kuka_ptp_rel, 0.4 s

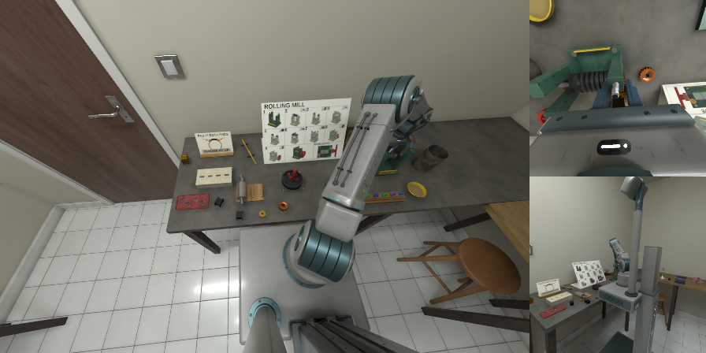R joints 28 55 -32 77 31 56 -67, 486 -451 919, 0 0 -100, -1 100 0, 28. Torso joints 568. Base. Camera -8 144 1565, 53 -4 -85, -8 -100 0

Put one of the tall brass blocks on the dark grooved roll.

PTP_REL {A1 0.03, A2 0.13, A3 0.03, A4 -0.08, A5 0.00, A6 0.00, A7 0.03}
GRIP(40.8)
